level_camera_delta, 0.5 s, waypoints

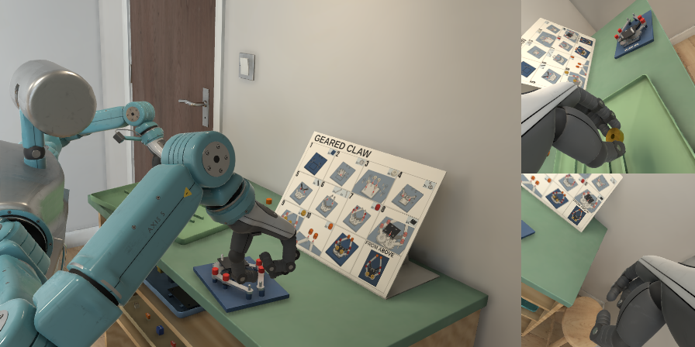R 21 367 654, 0 100 0, 90 0 44, 8, tips 18 30 107, 18 63 108, 6 43 74. L -233 478 1342, 0 100 0, -90 0 44, 16, tips 15 -31 124, 25 -60 125, 7 -62 125. Base. Camera 574, 1 30 95, 100 -5 0

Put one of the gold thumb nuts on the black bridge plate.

R500500500t500499500i500500500m500500500 L591500379500434499485t502480493i498511496m499510496 B500500500
